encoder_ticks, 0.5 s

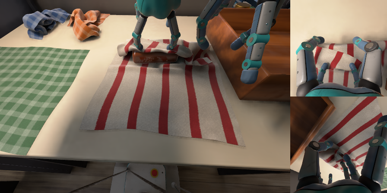R joints 64 40 -61 121 74 -100 -2, 359 -126 97, 5 -1 -100, 0 100 -1, 41, tips 0 -27 123, 96 0 108, 0 27 123, -92 0 112. L joints 86 20 -87 94 -117 77 52, 457 -7 63, 36 0 -93, 67 -70 26, 90, tips 0 51 124, 51 0 123, 0 -52 123, -52 0 123. Torso joints 479. Base. Head 3 54. Camera 148 4 212, 58 3 -81, 5 -100 0
2774,2506,1352,3424,2886,911,2028,41,0,-27,123,96,0,108,0,27,123,-92,0,112,3022,2280,1059,3121,714,2930,2640,90,0,51,124,51,0,123,0,-52,123,-52,0,123,479,0,0,2048,2081,2668

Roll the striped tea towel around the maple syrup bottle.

2775,2506,1353,3423,2887,911,2027,41,0,-27,123,96,0,109,0,27,123,-96,0,108,3019,2273,1029,3180,636,2952,2728,100,0,51,124,51,0,123,0,-62,123,-57,0,123,479,0,0,2048,2082,2668
